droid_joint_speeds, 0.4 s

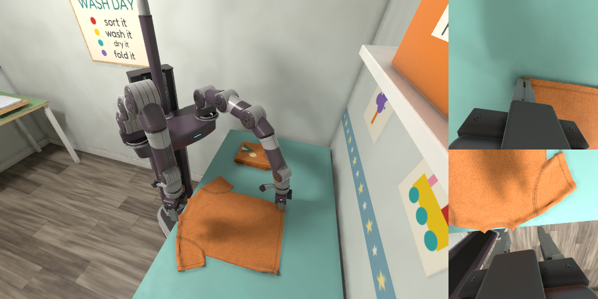R joints -1 47 0 125 -2 8 -36, 392 -182 914, 0 0 -100, 64 -77 1, 59. L joints 6 79 6 60 -10 28 37, 591 266 799, 13 10 -99, 57 -82 -1, 3. Torso joints 784. Base. Camera 921 -335 1662, -62 47 -63, 60 80 0

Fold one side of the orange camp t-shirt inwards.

[0.00, 0.00, 0.00, 0.00, 0.00, 0.00, -0.01, 0.38, 0.04, -0.05, 0.04, 0.06, -0.05, -0.04, 0.12, 0.94, 0.000, -0.015, 0.050, -0.125]
